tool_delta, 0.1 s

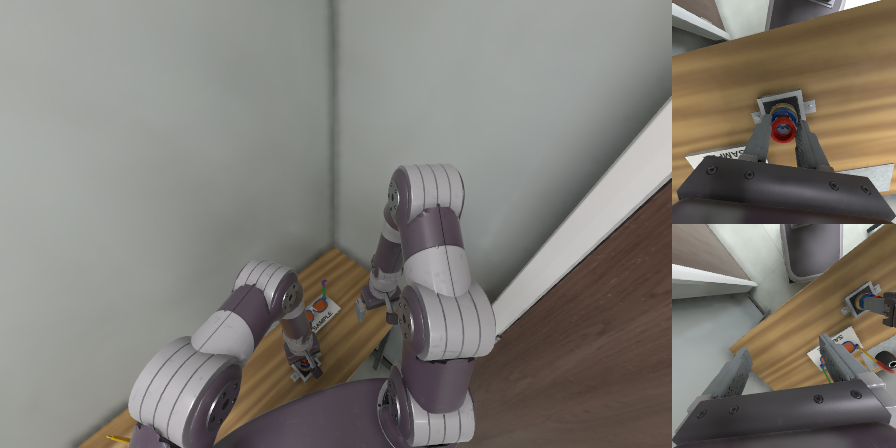R 120 714 361, 0 100 0, -95 0 -33, 94. L -99 873 279, 0 100 0, -92 0 -39, 35. Base. Camera 947, 0 70 72, 100 0 0

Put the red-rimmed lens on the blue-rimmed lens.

R500500500500500500500 L500500502500500500494
